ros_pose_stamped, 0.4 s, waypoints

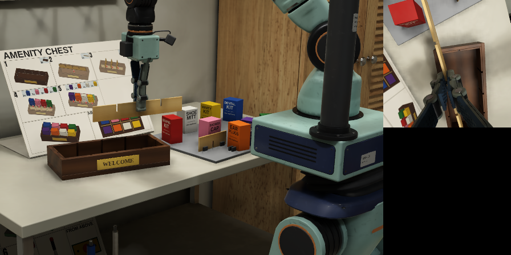R 538 112 1006, 1 0 -100, -99 14 -1, 3. Base. Camera -745 1118 1389, 71 -66 -26, -68 -74 2
pose: {position: {x: 0.5378, y: 0.1117, z: 1.0057}, orientation: {x: -0.656, y: 0.755, z: -0.004, w: 0.006}}
gripper: {position: 0.0030}
base: {forward: 0.0000, left: 0.0000, turn_left: 0.000}

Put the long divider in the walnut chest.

pose: {position: {x: 0.5320, y: 0.2018, z: 0.9939}, orientation: {x: -0.618, y: 0.786, z: 0.000, w: 0.007}}
gripper: {position: 0.0003}
